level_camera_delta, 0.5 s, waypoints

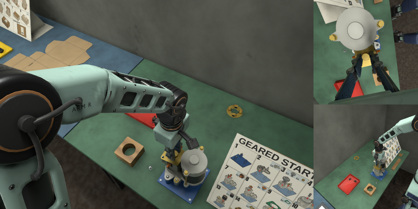R -9 696 333, 1 100 -1, -58 0 -82, 23. Base. Camera 1719, -8 79 61, 100 10 0

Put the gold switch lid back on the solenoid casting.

R500500500500500500510 B500500500
